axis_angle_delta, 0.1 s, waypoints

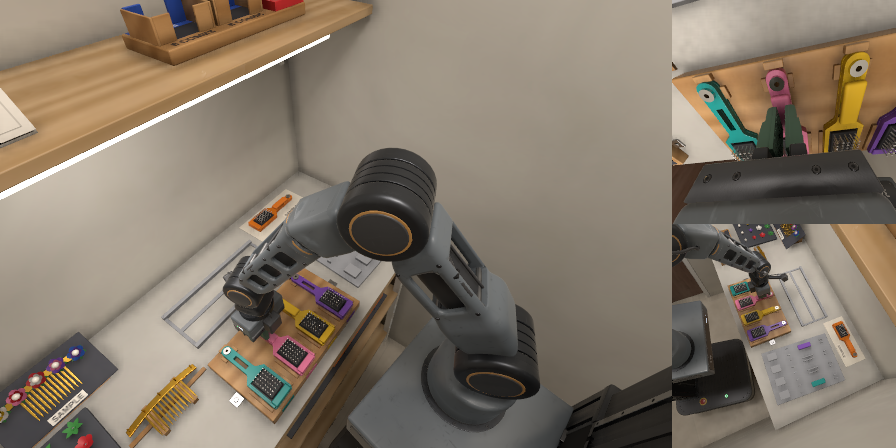R 433 191 61, 1 0 -100, 17 -99 0, 8. Base. Camera 89 321 759, 47 -49 -73, -71 -70 1

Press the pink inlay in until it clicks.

position: 0.0 0.0 -1.6; gripper: 0.9
base: 0.0 0.0 0.0
